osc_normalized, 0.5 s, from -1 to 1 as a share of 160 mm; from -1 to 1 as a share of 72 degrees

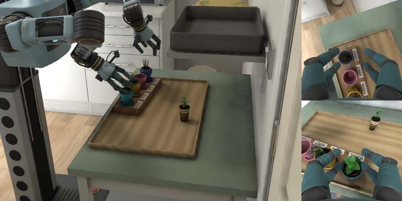R 376 33 119, 74 20 -64, 26 -97 1, 43, tips 19 -30 131, 19 28 131, -19 30 131, -19 -30 131. L 417 261 195, 18 49 -85, 94 -34 0, 51, tips 18 33 131, 19 -34 131, -19 -34 131, -19 34 131. Base. Camera 768 -1251 712, -20 87 -45, 98 22 -2

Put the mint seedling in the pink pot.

[0.001, 0.000, 0.192, -0.004, 0.011, 0.024, 0.10, 0.000, 0.000, 0.000, 0.000, 0.000, 0.000, 0.000, 0.000, 0.000, 0.000, 0.000, 0.000, 0.393, -0.576, -0.062, 0.009, -0.006, -0.237, 0.08, 0.000, 0.000, 0.000, 0.000, 0.000, 0.000, 0.000, 0.000, 0.000, 0.000, 0.000, 0.000, 0.000, 0.000, 0.000]
